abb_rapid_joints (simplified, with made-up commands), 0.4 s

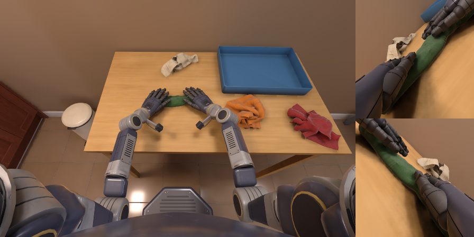R joints 6 10 -11 73 46 -35 -54, 562 -86 831, 32 20 -93, 78 49 38, 30, tips 55 104 74, 27 144 97, 5 153 102, -17 145 97, -40 123 85. L joints -35 6 33 79 34 -31 -44, 548 93 835, 35 -15 -92, -85 37 -38, 29, tips 56 -103 75, 26 -141 100, 4 -153 102, -18 -145 97, -40 -123 85. Torso joints 677. Base. Head 0 60. Camera 100 0 1521, 50 0 -87, 0 -100 0
T_ROB_R: MoveAbsJ [6.2,10.1,-10.6,73.0,46.0,-35.4,-53.8], v10, fine, tool0;
T_ROB_R: g_MoveTo 29.8;
T_ROB_R: Set_thumb [55.1,103.7,74.1];
T_ROB_R: Set_index [27.1,144.0,96.6];
T_ROB_R: Set_middle [4.6,152.9,102.1];
T_ROB_R: Set_ring [-17.5,144.8,97.3];
T_ROB_R: Set_little [-40.2,122.7,85.1];
T_ROB_L: MoveAbsJ [-34.8,5.6,32.7,79.0,34.0,-31.5,-44.0], v10, fine, tool0;
T_ROB_L: g_MoveTo 28.7;
T_ROB_L: Set_thumb [56.5,-103.3,75.1];
T_ROB_L: Set_index [26.3,-140.8,100.4];
T_ROB_L: Set_middle [4.1,-153.1,102.1];
T_ROB_L: Set_ring [-17.6,-144.5,97.0];
T_ROB_L: Set_little [-39.7,-122.5,85.5];
Set_torso [677.1];
Set_base [0.0,0.0,0.0];
Set_head [0.0,59.9];

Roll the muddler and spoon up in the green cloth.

T_ROB_R: MoveAbsJ [6.4,8.1,-10.3,78.0,43.1,-37.7,-50.8], v50, fine, tool0;
T_ROB_R: g_MoveTo 28.9;
T_ROB_R: Set_thumb [55.4,103.7,74.9];
T_ROB_R: Set_index [27.0,144.2,95.6];
T_ROB_R: Set_middle [4.6,152.3,102.7];
T_ROB_R: Set_little [-40.3,122.7,85.1];
T_ROB_L: MoveAbsJ [-35.8,3.6,32.3,83.3,31.3,-32.9,-39.4], v50, fine, tool0;
T_ROB_L: g_MoveTo 27.7;
T_ROB_L: Set_thumb [55.4,-104.3,74.1];
T_ROB_L: Set_index [26.8,-143.5,96.4];
T_ROB_L: Set_middle [3.8,-153.6,101.7];
T_ROB_L: Set_ring [-17.5,-144.4,97.6];
T_ROB_L: Set_little [-39.4,-121.9,86.2];
Set_base [-0.2,0.0,0.0];
